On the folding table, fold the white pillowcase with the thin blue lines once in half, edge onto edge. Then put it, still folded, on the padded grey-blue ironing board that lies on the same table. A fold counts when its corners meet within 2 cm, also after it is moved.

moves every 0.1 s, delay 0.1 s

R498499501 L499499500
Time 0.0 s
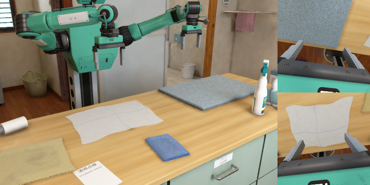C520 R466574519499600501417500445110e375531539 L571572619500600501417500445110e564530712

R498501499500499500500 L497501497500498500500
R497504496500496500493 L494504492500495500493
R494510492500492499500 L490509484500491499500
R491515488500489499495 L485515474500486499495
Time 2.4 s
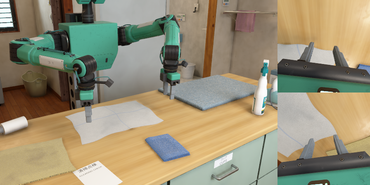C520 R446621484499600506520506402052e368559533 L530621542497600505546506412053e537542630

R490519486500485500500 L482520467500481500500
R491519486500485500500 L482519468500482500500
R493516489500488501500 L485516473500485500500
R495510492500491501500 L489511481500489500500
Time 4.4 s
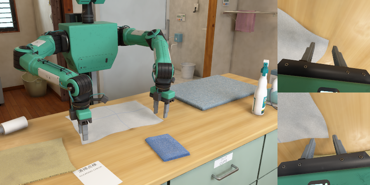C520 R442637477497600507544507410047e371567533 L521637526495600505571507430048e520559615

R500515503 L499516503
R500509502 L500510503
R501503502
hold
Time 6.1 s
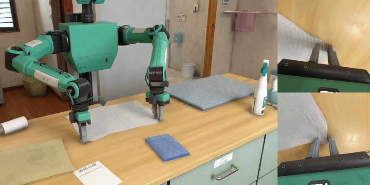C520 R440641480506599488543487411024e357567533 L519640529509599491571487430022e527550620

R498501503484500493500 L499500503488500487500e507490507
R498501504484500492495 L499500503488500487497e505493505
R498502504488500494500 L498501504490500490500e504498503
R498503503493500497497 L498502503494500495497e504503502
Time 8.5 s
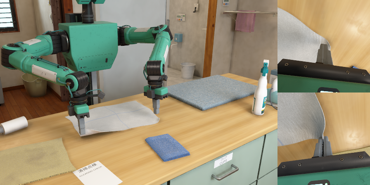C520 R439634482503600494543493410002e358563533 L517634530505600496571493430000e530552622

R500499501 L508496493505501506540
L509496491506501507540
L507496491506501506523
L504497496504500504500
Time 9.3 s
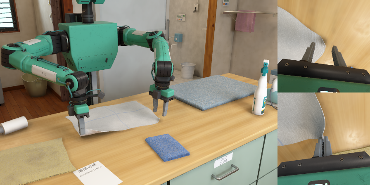C520 R439634482503600494543493410002e358563533 L520632526495600505570507429046e522560616

L500508502
L500517503
L500521504
L500517503
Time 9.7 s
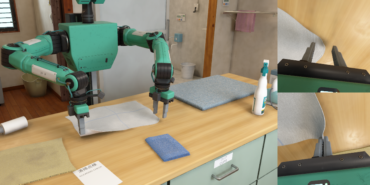C520 R439634482503600494543493410002e358563533 L520637526495600505570507429046e522563616

L500513503
L500508503500501500500
L500504502
L500504502
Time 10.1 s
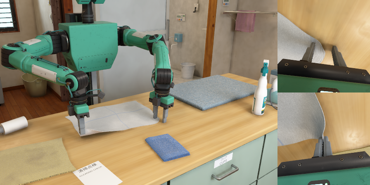C520 R439634483503600494543493410002e358563533 L520641527496600505570506429046e521565616

hold
hold
L498504504
L496504506500500500490
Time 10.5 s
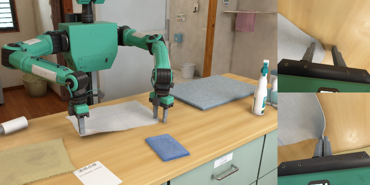C520 R439634482503600494543493410002e358563533 L520641527496600504570506429046e521565616

L496504506499500500500
L495503507499500500495
L494503507499500499500
L495503506499500498497
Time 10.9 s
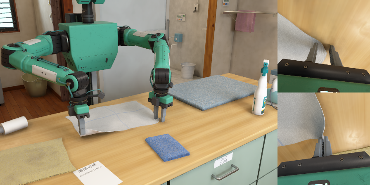C520 R439634482503600494543493410002e358563533 L519641528498600502570503429032e525562618

L497503504498500498500
L498503503496500497497
L498502503494500494500
L499501503491500490500e506483505
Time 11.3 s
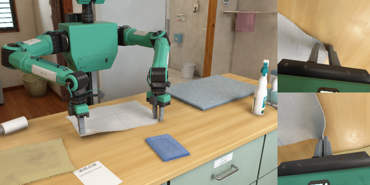C520 R439634482503600494543493410002e358563533 L519641528503600497570495429025e528559620

L498501503489500488497
L498501504488501488500
L498501504487500488497
L497501504487500488500e502487504
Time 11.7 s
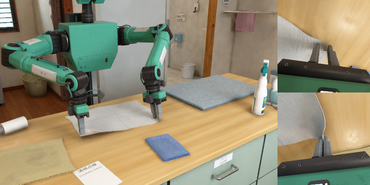C520 R439634482503600494543493410002e358563533 L518640529520596480568472432018e530549623

L497502504490500490497
hold
L499504502503500502497
L499506502510500509500
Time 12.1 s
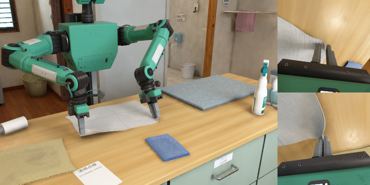C520 R439634482503600494543493410002e358563533 L517640530527593473565462434010e530547624

L500506502513500513497
L500506503513500514500
L499505502512501513506
L499505503511501511500
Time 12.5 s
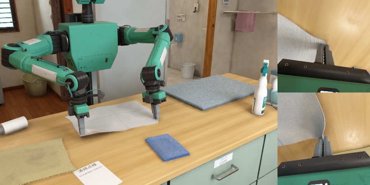C520 R439634482503600494543493410002e358563533 L517641530509599491570487430004e530555622

L498504504507500507500
L497504505504500504495
L497502505
L498500504
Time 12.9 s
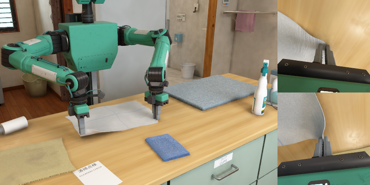C520 R439634482503600494543493410002e358563533 L517641530502600498570497429000e529558621

L500495502500500499500
L500489502499500499500
L499482502498500498500
L500480502498500498500
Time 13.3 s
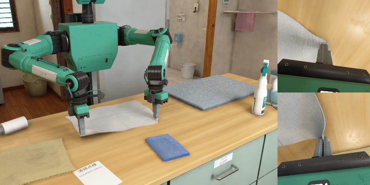C520 R439635482503600494543494410002e358563533 L517637531504600496570495429000e530555622

L500486502
L500494501
L500499501
hold
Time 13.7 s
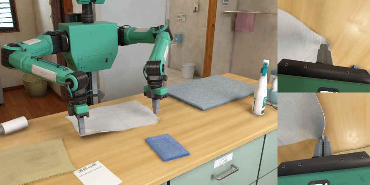C520 R439634482503600494543493410002e358563533 L516634531505600496570493429000e530553622

hold
L501498498501500501513
L502498495502500503532
L502499491504500505500
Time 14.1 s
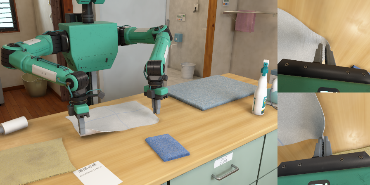C520 R439634482503600494543493410002e358563533 L517633529503600497570496429029e529554621

L503500490505500505517
L502502491505500505500
L502506493504500504500
L501514497
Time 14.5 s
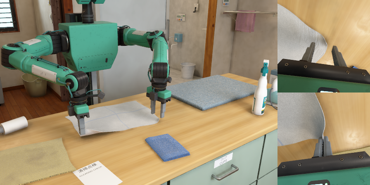C520 R439634482503600494543493410002e358563533 L518635525496600504570506429046e520562615

L500519501
L501517503500500500500
L501510502
L500505502
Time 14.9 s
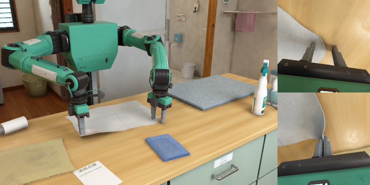C520 R439634482503600494543493410002e358563533 L518641524495600505570507429046e518566614

hold
hold
L498504504
L497504505500500501492
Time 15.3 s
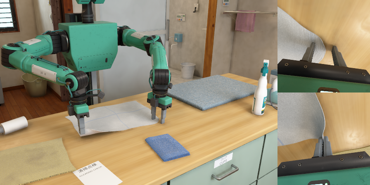C520 R439634482503600494543493410002e358563533 L518641524496600504570506429047e518566614

L496504506500500500500
L495504506499500499486
L494503507499500499500
L495503506498500498496
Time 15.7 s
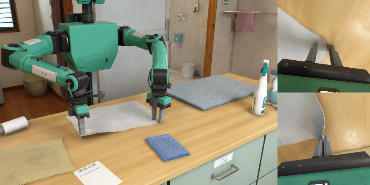C520 R439634482503600494543493410002e358563533 L517641525498600502570503429032e521564616

L497503504497500497500
L498503504496500496497
L497502504494500494500
L498502504491500491497
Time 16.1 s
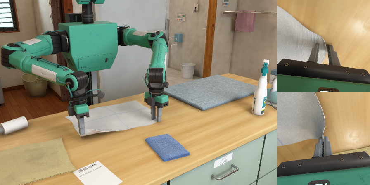C520 R439634482503600494543493410002e358563533 L516641526504600496570494429024e525560618

L498502504490500491500e508485506
L498502504491500492497e504485504
L498502504492500492500
L498502503492500493497
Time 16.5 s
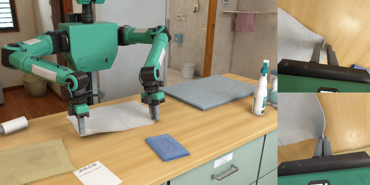C520 R439634482503600494543493410002e358563533 L516640527517597484568477431018e528552621

L498503503495500495500
hold
hold
hold
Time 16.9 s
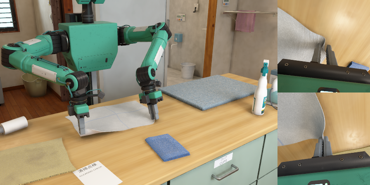C520 R439634482503600494543493410002e358563533 L515640527521596479567471432014e528549621

L499504502503500503500
L499505503506500506497
L498506503508500509500
L499506503509500510497
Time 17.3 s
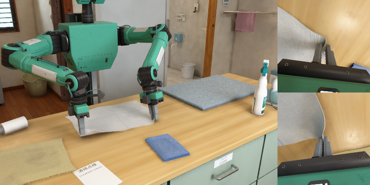C520 R439634482503600494543493410002e358563533 L515640527514598486569480430011e528553621

L498506503509501509500
L498505503508501508504
L498504504505500505500
L498504505503500503495
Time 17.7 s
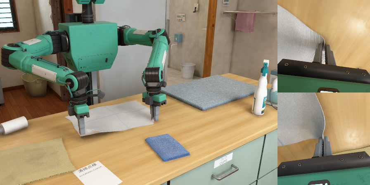C520 R439634482503600494543493410002e358563533 L515641528503600497570495429009e526558619

L498503504
L498501503
L499495503499500499500
L499489503
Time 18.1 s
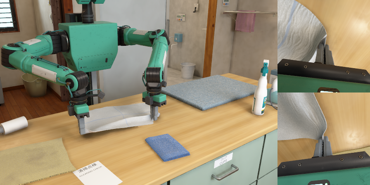C520 R439635482503600494543493410002e358563533 L514641528503600498570496429002e526558619

L500482502498500499500
L500480502498500498500
L501486502
hold
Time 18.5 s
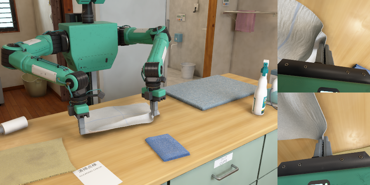C520 R439634482503600494543493410002e358563533 L514634528505600495570493429002e527553620

hold
hold
hold
hold
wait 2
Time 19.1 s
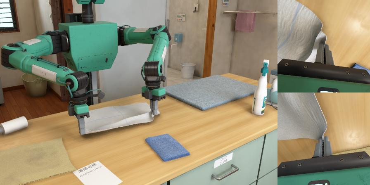C520 R439634482503600494543493410002e358563533 L514634528505600495570493429002e527553620

hold
R499488504 L502488502500503500500
R498475508500501500500 L503476503500507500500
R496461512500502500500e492483502 L505461505500512500500
R494453516500502500500e489478503 L507453507500515500500
